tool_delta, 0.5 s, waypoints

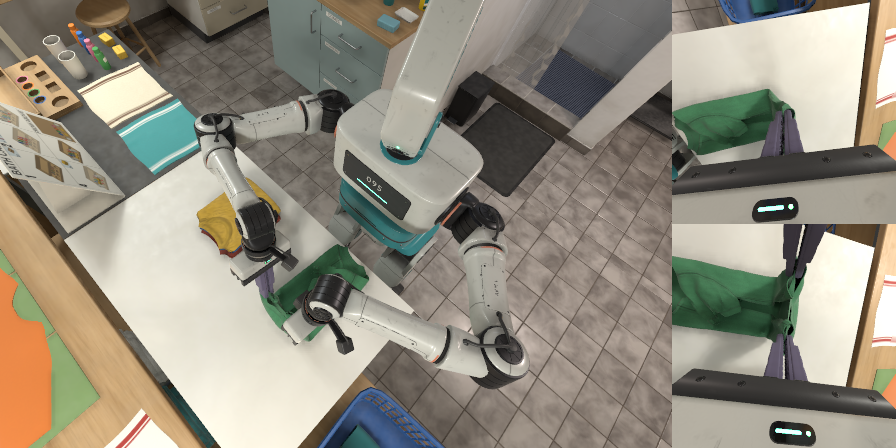R -119 821 212, -1 96 -27, -71 -20 -68, 4. L -32 820 122, -23 97 -7, -71 -21 -67, 4. Base. Camera 980, 6 90 44, 100 -7 0

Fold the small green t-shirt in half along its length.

R500500500500500500497 L500501499500500500498 B449500500
